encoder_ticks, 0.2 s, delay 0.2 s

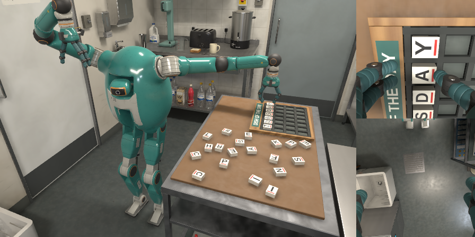R joints 125 43 -59 83 120 -115 -11, 370 -40 387, 0 0 -100, 0 100 0, 126, tips 0 -75 146, 12 74 147, -12 74 147. L joints -63 45 84 62 -105 101 6, -267 740 73, 1 1 -100, -3 100 1, 47, tips 0 33 146, 12 -32 147, -12 -32 147. Torso joints 482. Base. Camera 1171 858 679, -79 -39 -47, -43 90 -2
3466,2540,1372,2990,3418,735,1919,126,0,-75,146,12,74,147,-12,74,147,1335,2556,3003,2753,851,3201,2113,47,0,33,146,12,-32,147,-12,-32,147,482,0,0,2048

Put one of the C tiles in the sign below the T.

3465,2539,1372,2989,3417,736,1918,126,0,-75,146,12,74,147,-12,74,147,1356,2517,2993,3039,890,3258,2257,47,0,32,146,12,-32,147,-12,-32,147,483,0,0,2048
